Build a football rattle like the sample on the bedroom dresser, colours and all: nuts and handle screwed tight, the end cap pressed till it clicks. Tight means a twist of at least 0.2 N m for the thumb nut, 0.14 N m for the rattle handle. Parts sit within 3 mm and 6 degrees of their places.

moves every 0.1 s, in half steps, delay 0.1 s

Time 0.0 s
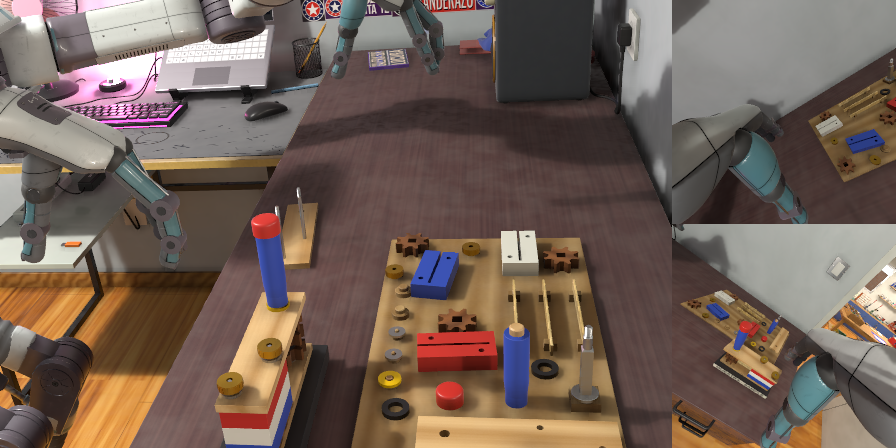C527 R433594422501600500599499489119t521486652i530630654m506630655e310588387 L509596550500600500401500510119t522514652i530370654m506370654e440590648

hold
L500502500
R500502500
Re498498500 Le498496502
Re496494501 Le496492503
Re496492501 L500500500e494488503
Re496492501 Le495488505
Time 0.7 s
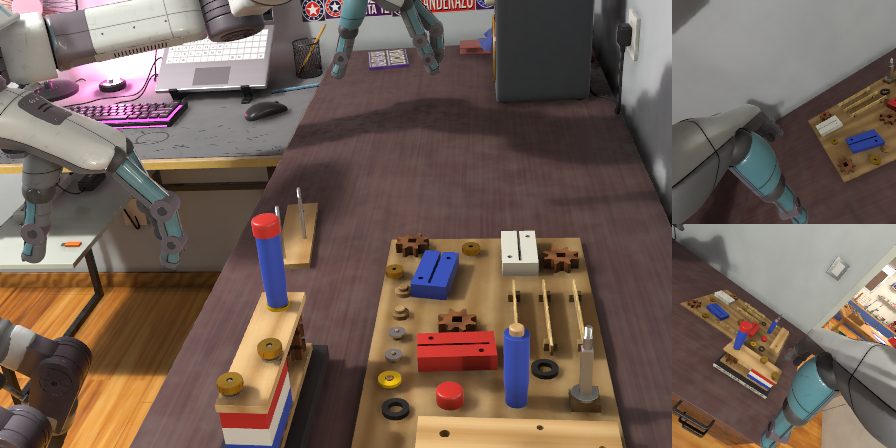C527 R434594422500600500599499489119t521486652i530630654m506630655e310588387 L509596550500600500401500510119t522514652i530370654m506370654e440589649

Re496492501 Le493486505
R500504500e494490501 L502502500e493484505
Re494490501 Le491482506
Re494490501 Le491482506
Re494488501 Le491478508
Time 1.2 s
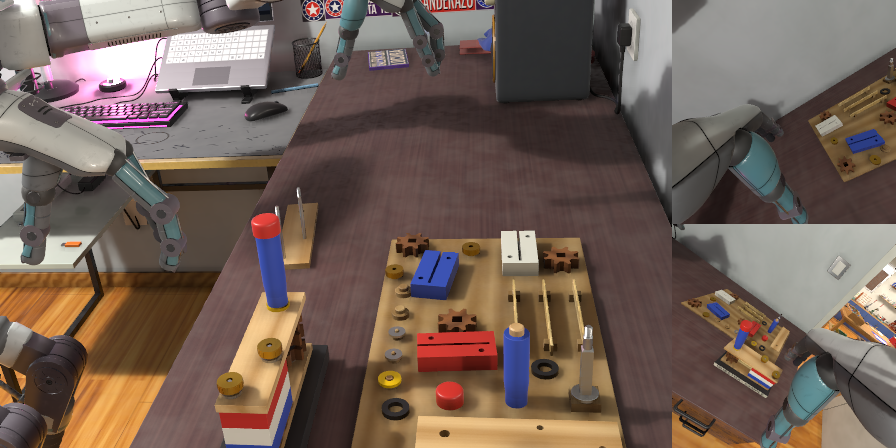C527 R433594422500600500599500489119t521486652i530630654m506630655e309586387 L510596550500600500401500510119t522514652i530370654m506370654e438585650

Re494488501 Le491482508
Re494490501 Le491484506
Re494488503 Le491478506
Re494488503 L500502500e491478506
Re494488503 Le491478506
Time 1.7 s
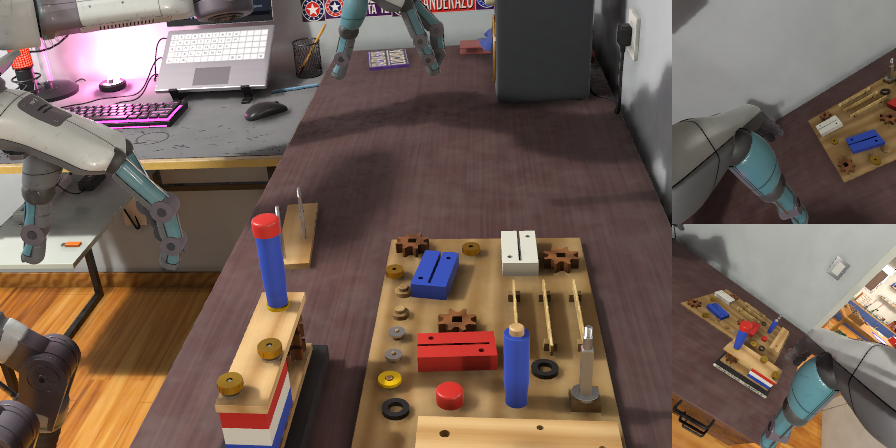C527 R434594422500600500599500489119t521486652i530630654m506630655e307582387 L510596550500600500401500510119t522514652i530370654m506370654e436580651

Re492488503 Le491478506
Re492488503 Le491476506
Re492488503 Le491478506
Re494486503 Le490478504
R498500502e493486505 Le490478504
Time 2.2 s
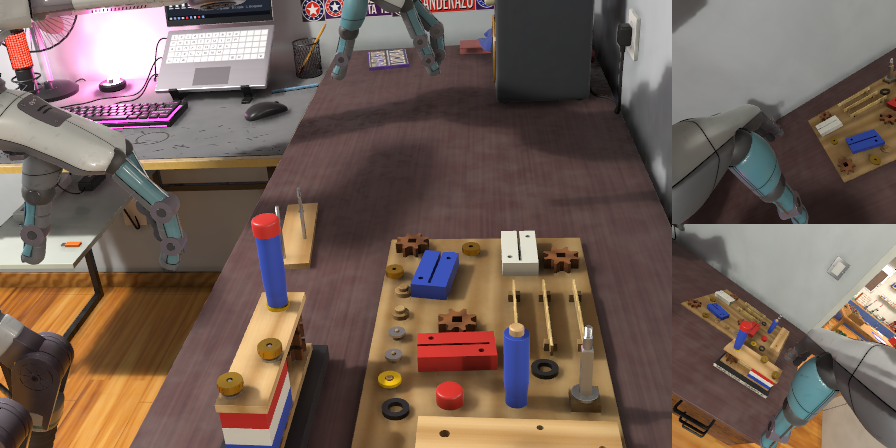C527 R433594422500600500599500489119t521486652i530630654m506630655e305579388 L509597550500600500401500511119t522514652i530370654m506370654e434574652

Re493484505 Le489472504
Re491480506 Le489470504
R500500500e493480505 L500498502e489472504
R500498500e494486503 Le490480502
Re496490503
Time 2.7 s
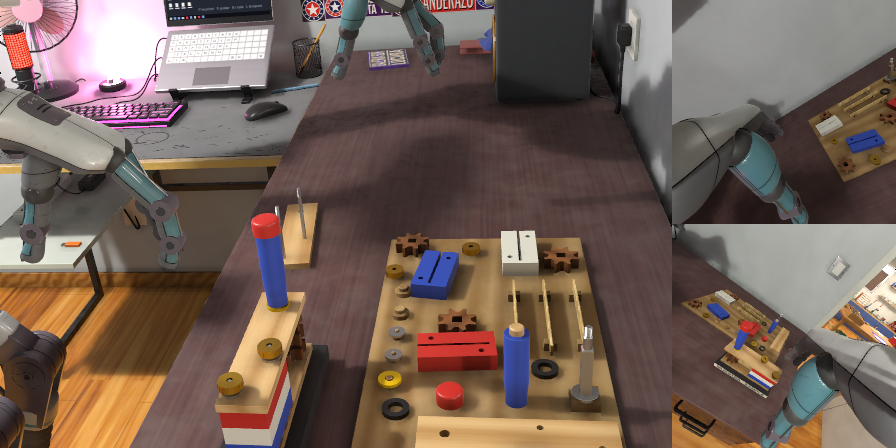C527 R433594422500600500599500489119t521486652i530630654m506630655e303575389 L509596550500600500401500510119t522514652i530370654m506370654e431567653

Re496492503 L500500500e496490501
Le498492498
hold
hold
hold
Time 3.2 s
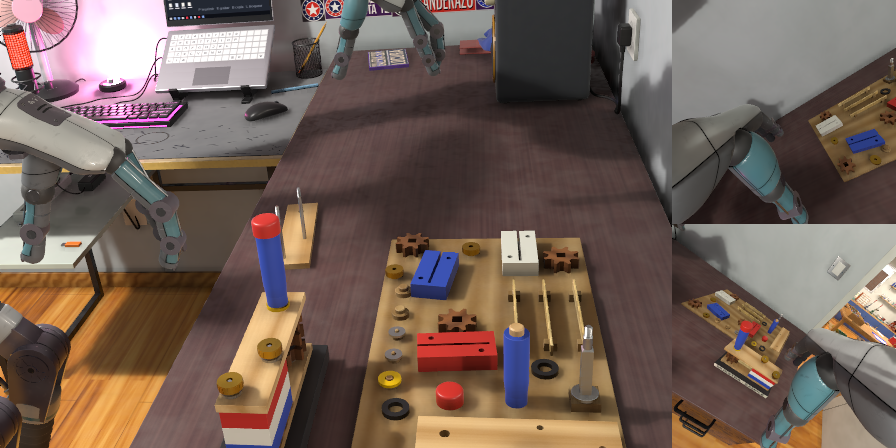C527 R433594422500600500599500489119t521486652i530630654m506630655e303573390 L509596550500600500401500510119t522514652i530370654m506370654e430565653

hold
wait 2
B501498501
R500498500 B504494502
B508489504
B513482507
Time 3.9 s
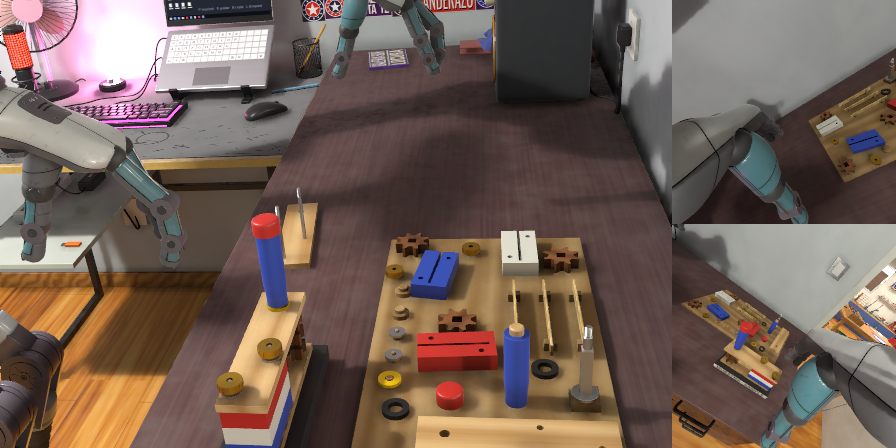C527 R434594422501600499599499490119t521486652i530630654m506630655e304573389 L510596551500600500401500510119t522514652i530370654m506370654e430565653

B517476509
B520471511
B523468512
B525465513
B527463514
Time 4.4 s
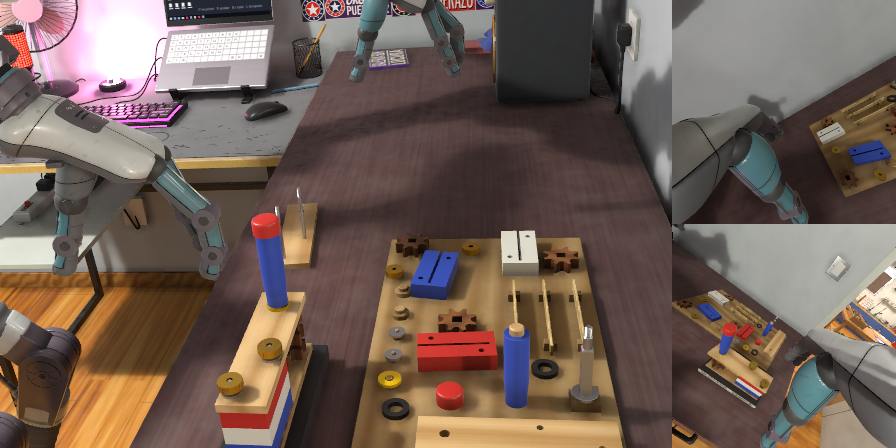C527 R446594413500600499600500493119t521486652i530630654m506630655e316573377 L517596544500600500400500507119t522514652i530370654m506370654e435565644

B528462515
B528462515
B527462514
B525464514
B524467513
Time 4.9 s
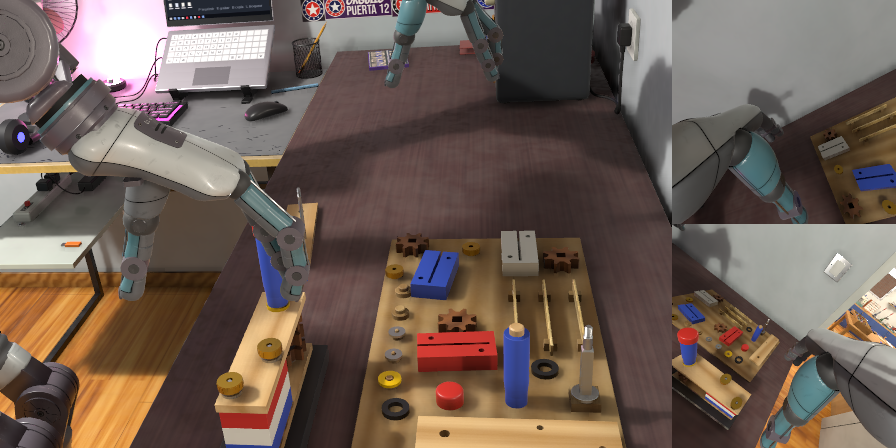C527 R465594401500600500600500498119t521486652i530630654m506630655e337573358 L530596535500600500400500502119t522514652i530370654m506370654e442565631

B521471511
B518475509
B514480507
B510486505
B505493503
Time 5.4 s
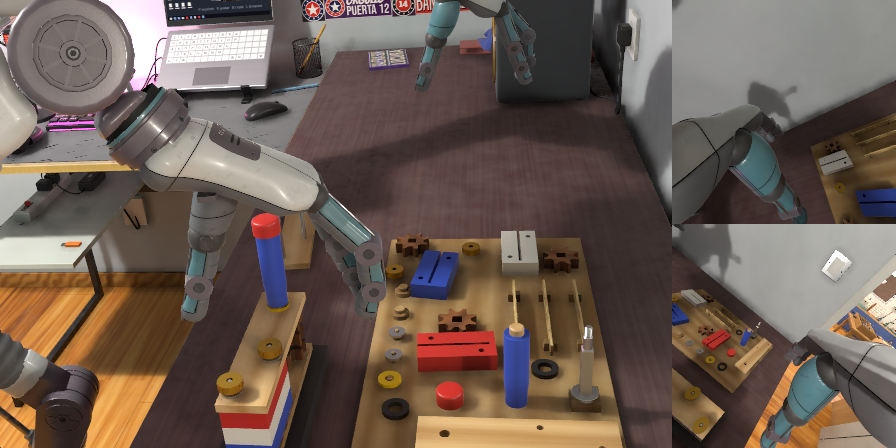C527 R480594392500600500600500502119t521486652i530630654m506630655e354573345 L540597529500600500400500498119t522514652i530370654m506370654e448565621

hold
hold
hold
hold
hold
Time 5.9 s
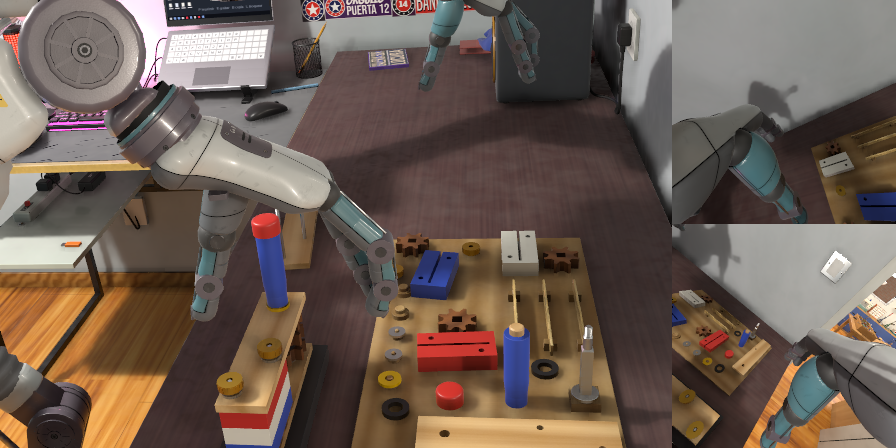C527 R481593392501600499600499502119t521486652i530630654m506630655e356573343 L540596529500600500400500498119t522514652i530370654m506370654e449565620

hold
hold
Ri502500500m501500500
Ri503500500m502500500
Ri503500500m503500500
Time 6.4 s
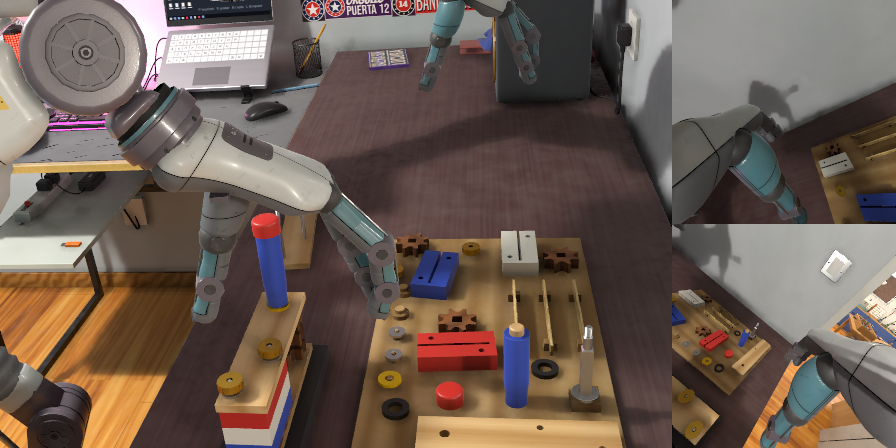C527 R481594391500600500600500502119t521486652i530630654m506630655e356573343 L541596528500600500400500498119t522514652i530370654m506370654e449565620

hold
hold
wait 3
Re505516503
Re510534509
Re514544512
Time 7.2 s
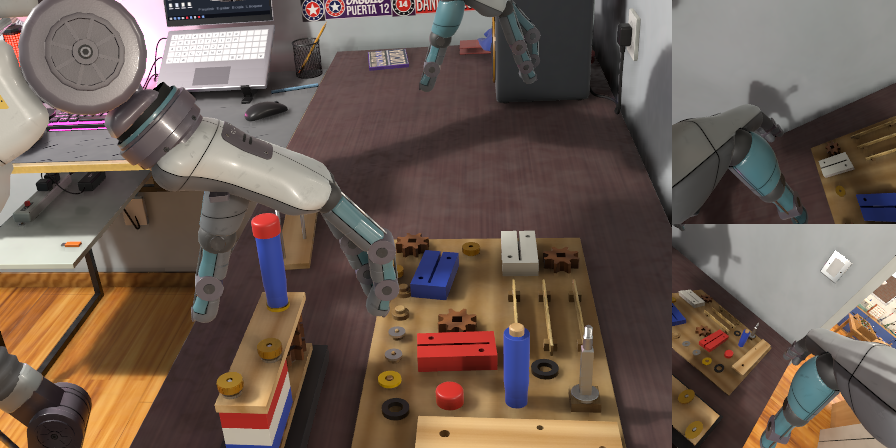C527 R481594391501600499600500502119t521486652i533629654m509630655e356574343 L541596528500600500400500498119t522514652i530370654m506370654e449565620

Re512544512
R503490508t500503501i500494501m500497500e522540512 L498492502500502500500t500497501i500503501m500503500
R508468521500502500500t500506501i500490501m500493500e534506506 L497476505500504498500t500494501i500507501m500507500
R515468542500504500500t500510501i501488500m500490500e540478499 L488474514499512496500t500490501i500510501m500510500
R523494565498506500500t500511501i501489500m500489500e551484503 L476488528499526492500t500489501i500510500m500511500
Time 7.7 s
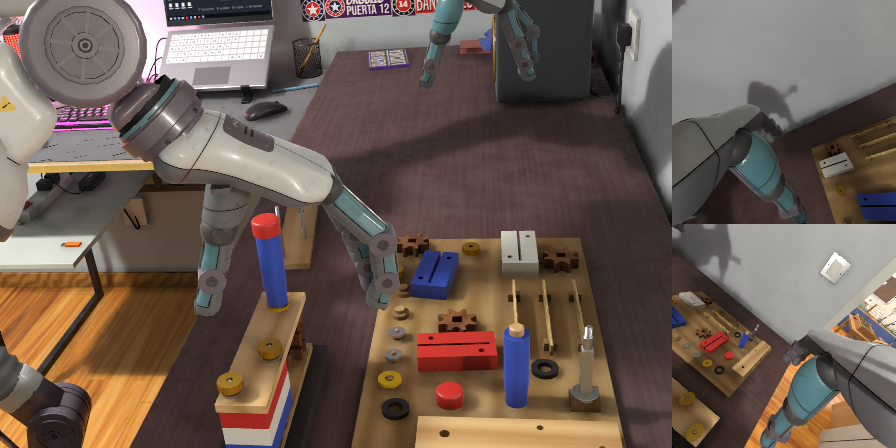C527 R482591393501600500600499502116t521489653i533623655m509627654e361583346 L540594529500600500400500499118t522511653i530374655m506373654e449564621

R528526582498506500500t500511500i500490500m500489500e566522517 L467508542498538488500t499489500i500510500m500511500
R535540599500506500500t500511500i500490500m500489500e583558537 L460522551495548485500t499489500i500510500m500511500
R541546611500508500500t500511500i500489500m500489500e596576549 L453540559495556485500t500490500i500511500m500511500
R544550618500510500500t500511500i500489500m500489500e601568556 L448546566493562483500t500490500i500511500m500511500
R543552619500510500500t500511500i500495500m500489500e600564562 L447552568489564484500t500489500i500511500m500512500
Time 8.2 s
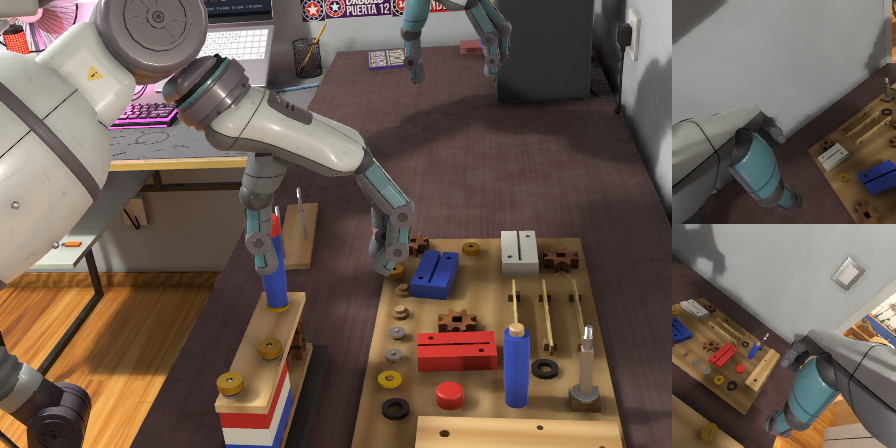C527 R489596413500600500600500496082t522506653i534606655m509610654e379589352 L532596538511599497406511532084t521494653i530391655m506390654e436568639

R540548613500508500500t500503500i500496500m500495500 L449548568485562486500t500491500i500504500m500505500
R539548609500508500500t500502500m500496500 L450548563486558488500t500498500i500504500m500505500
R538548605500508500500t500499500i500499500m500499500 L456544560484556489500t500498500
R538548603500508500500t500508500i500496500m500496500 L459546558484554491500i500503500m500502500
R538546603500508498500t500501500i500499500m500499500 L461548557485552492500t500501500i500501500
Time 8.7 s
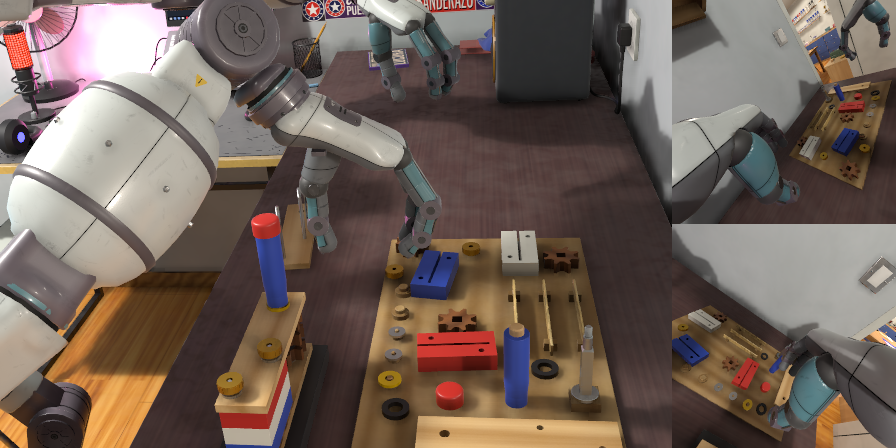C527 R499608441500600500599500487066t522514653i534599655m509600655e402605370 L519608553518597481436526573064t521485654i530400655m506401654e413576660

R541548609500510498500t500503500i500498500m500498500 L464552553485550494500t500499500
R542552615500510500500t500499500i500502500m500501500 L468558548485546496500
R542554617500510500500e567536596 L472564539487538498500t500498500e481544497
R542552617498510498500e561530597 L479566532490530500500e487538494
R542550615498510498500e555528598 L483564521494522499500e494534491
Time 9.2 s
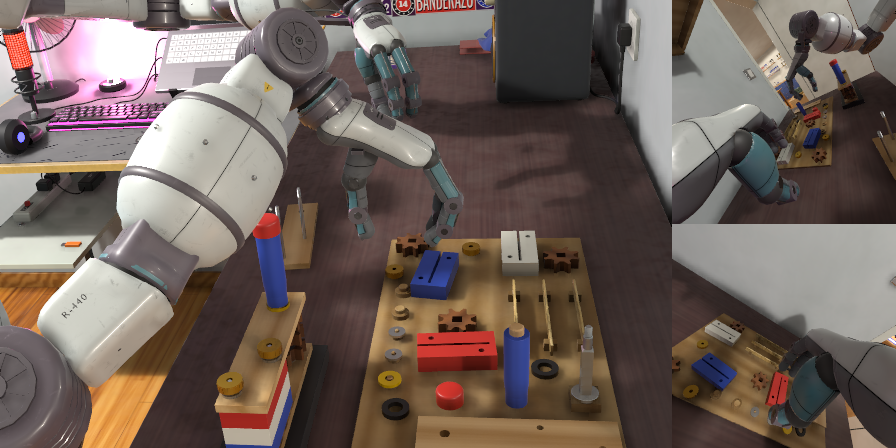C527 R509621469499600501598501479061t522517654i534599655m509599655e419617393 L510620564513592464471538588062t521483654i530402655m506401654e403586663

R540550617500508500500e550526603 L488562514496516501500e496532489
R501502496500500500500 L503492495502498500500e500496502
L508466488502492502500
hold
R498502500
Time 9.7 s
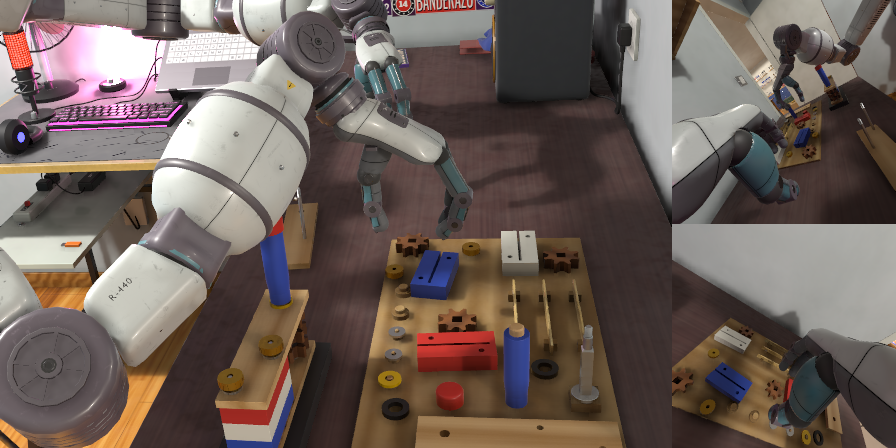C527 R513624478500600500597500477062t522517654i534599655m509599655e424618401 L509624566511591461478541588061t521482654i530401655m506401654e402589663

L500500502
hold
Re505476481
Re510450464
Re515434455
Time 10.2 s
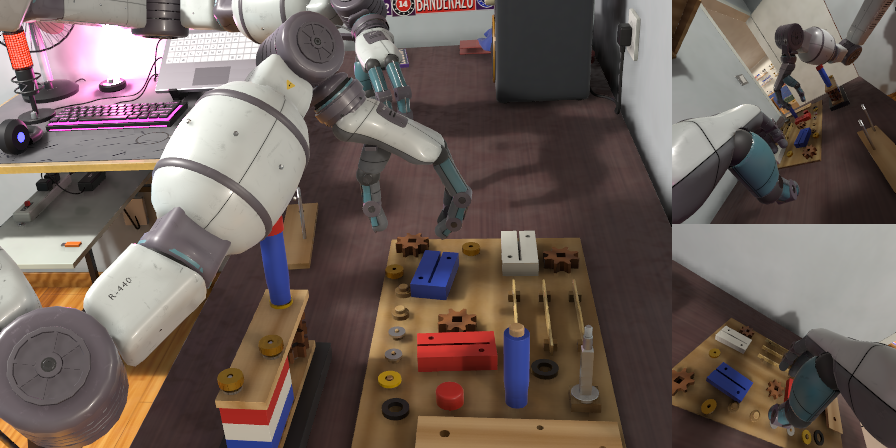C527 R512624478500600500597500477062t522517654i534599655m509599655e424617400 L508625566510591461477541588061t521482654i530401655m506401654e402589663

Re515434457
Re513434459
Re512432463
Re513432467
Re511434470
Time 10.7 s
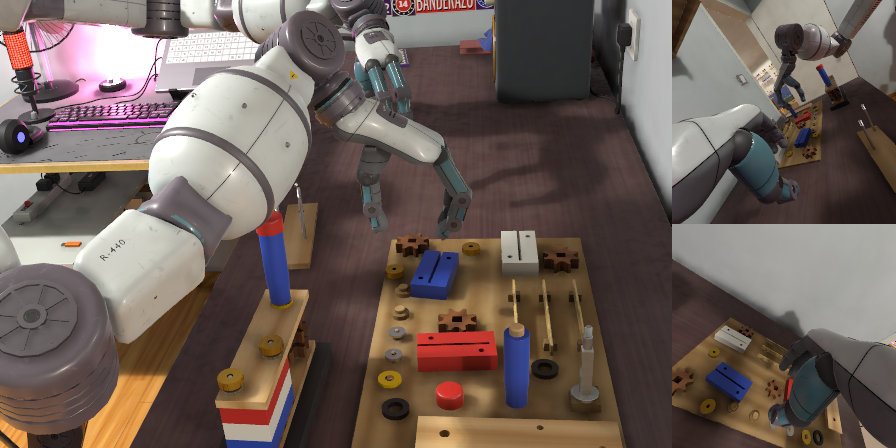C527 R513624478501600499597499477062t522517654i534599655m509599655e428601390 L509625566510591461477541588061t521482654i530401655m506401654e402589663

Re512434474
Re510432476
R500500500e511434480
Re509434482
Re510434486
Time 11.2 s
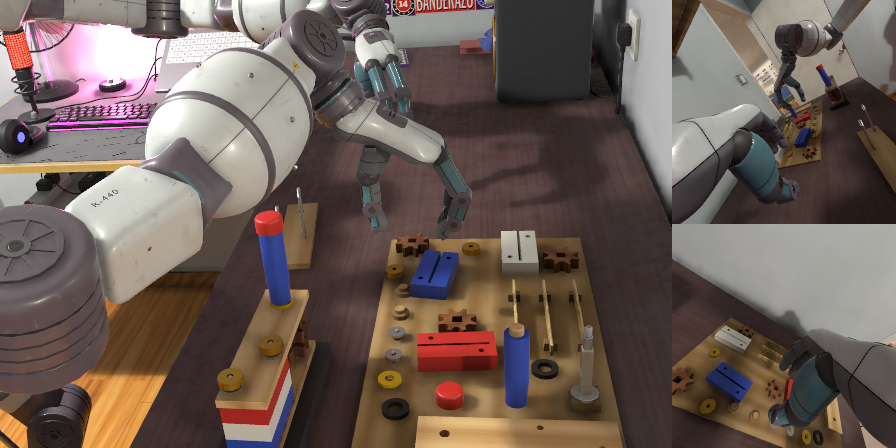C527 R513624478501600499597499477062t522517654i534599655m509599655e431584384 L508625566510591461477541589061t521482654i530401655m506401654e402589663

Re510434488
R500500498e508434488
Re509436492
Re510434496
Re510432500
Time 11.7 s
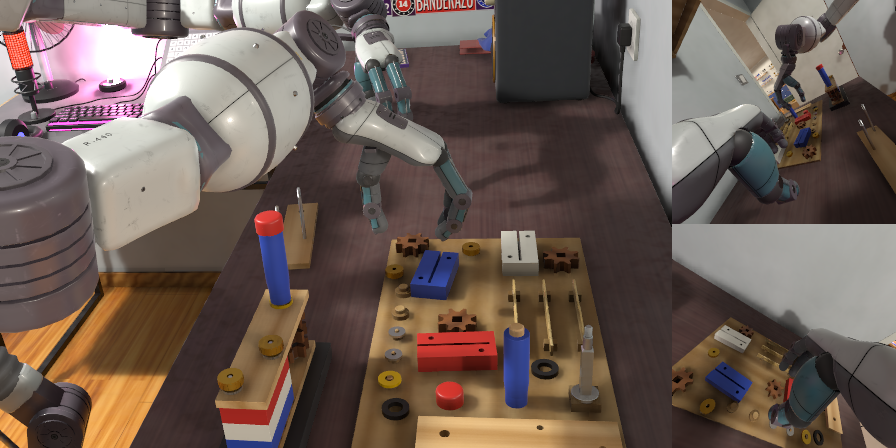C527 R513624478501600500597499476062t522517654i534599655m509599655e434568381 L509625566510591461477541588061t521482654i530401655m506401654e402589663

Re508434501
Re509434505
Re510436509
Re508432509
Re508432513
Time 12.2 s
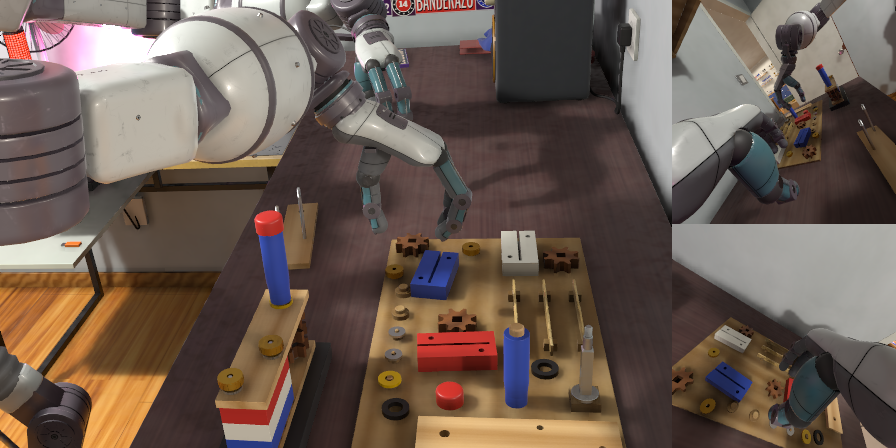C527 R513624478501600500597499477062t522517654i534599655m509599655e436551382 L508626566510591461477541589061t521482654i530402655m506401654e402589663

R500500498e506430513
Re507432517
Re508434521
Re508434525
hold
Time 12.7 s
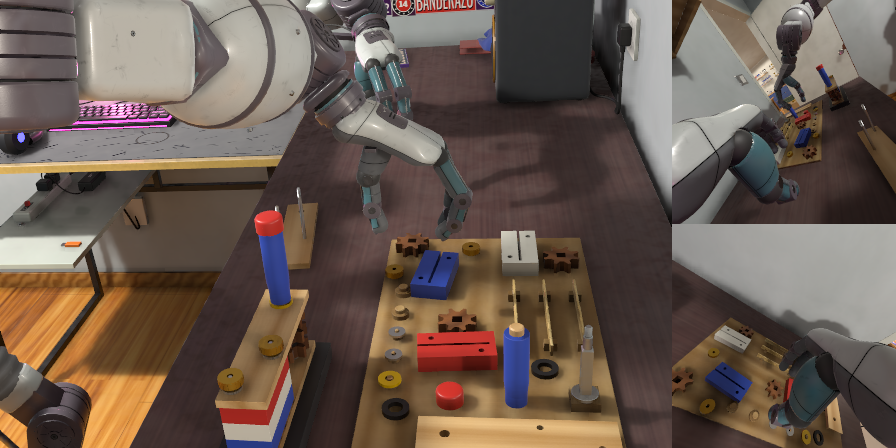C527 R513624478501600500597499477062t522517654i534599655m509599655e438534385 L508625566510591461477541588061t521482654i530401655m506401654e402589663

hold
hold
R500500498
hold
hold
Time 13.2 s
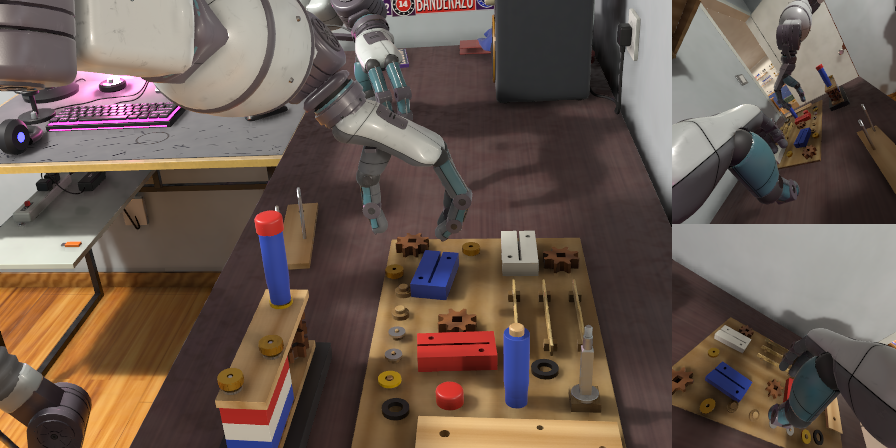C527 R513624478500600500597500477062t522517654i534599655m509599655e438529387 L508626566510591461477541588061t521482654i530401655m506401654e402589663

R505490515500502500500 L495512509498506498500
R512488534500504500500e524488536 L492526515496510499500
R523510565500506500500e545498563 L492548514
R531544588498506500500e564516589 L497560509498504500500
R535566599498508500500e570534602 L500560502
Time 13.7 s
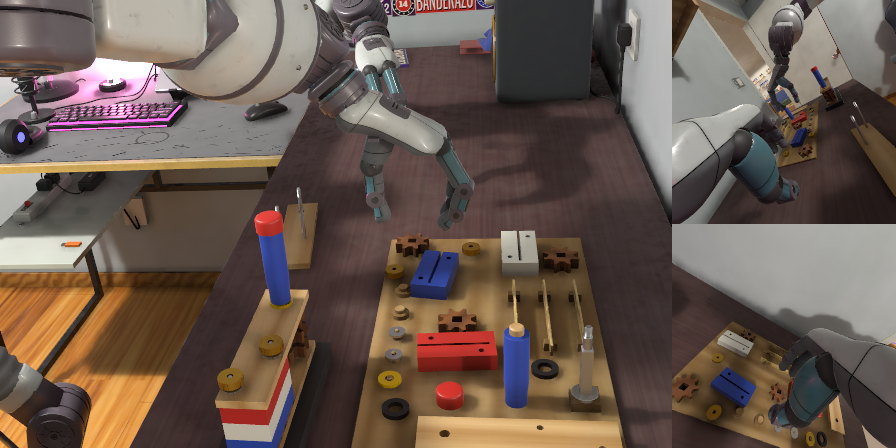C527 R515623484501600500597500474062t522517654i534599655m509599655e442528393 L507630568509591459481542589061t521482654i530401655m506401654e401592662

R535568598500508500500e565542605 L502546502500502500500
R525574575500506500500e549550583 L500526500
R517574550500504498500e532548559
R508568523e518542533
R501556508e509534515 L498500498
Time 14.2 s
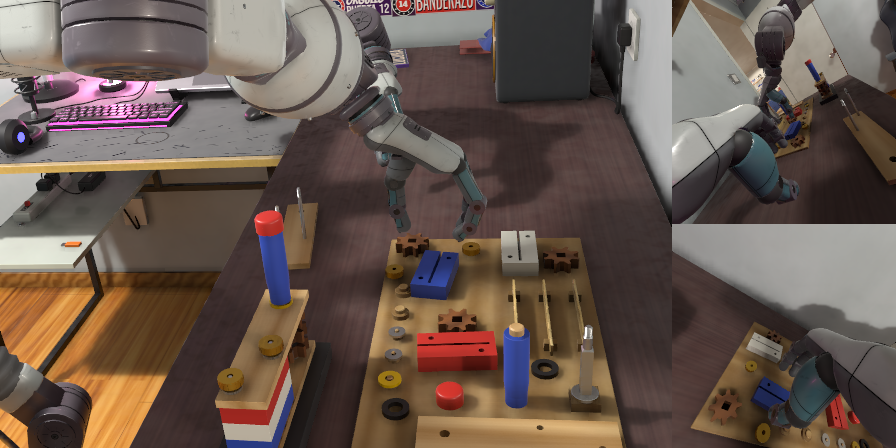C527 R522641505499600499595501469062t522517654i534599655m509599655e456539416 L507640569509590458483543589061t521482654i530402655m506401654e401596660

R500534498
R500514498
hold
hold
hold
